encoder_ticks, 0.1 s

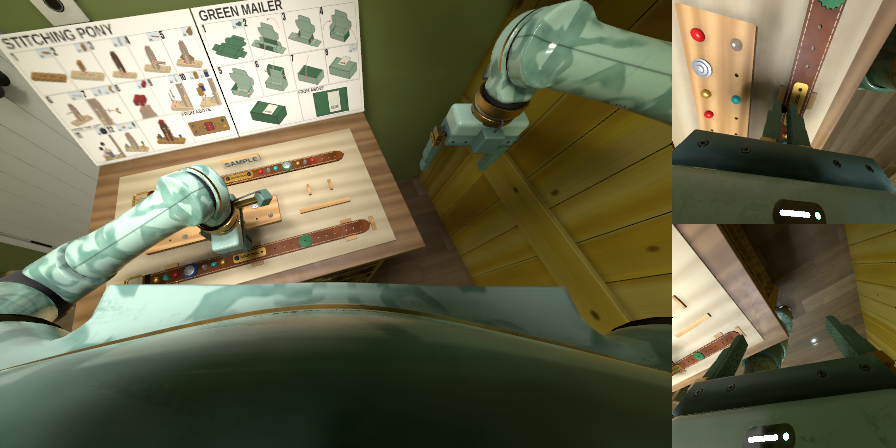R joints 87 55 -86 118 121 -110 98, 409 -240 1028, -1 0 -100, 0 -100 0, 110. L joints 22 46 -45 136 97 -135 40, 282 210 903, 0 0 -100, -96 -27 0, 9. Torso joints 385. Base. Camera 110 0 1398, 40 0 -92, 0 -100 0
3037,2677,1072,3387,3424,799,3159,110,2296,2575,1535,3596,3148,513,2501,9,385,0,0,2048

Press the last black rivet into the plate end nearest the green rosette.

3037,2677,1072,3387,3424,799,3159,110,2313,2536,1479,3605,3144,480,2573,0,385,0,0,2048
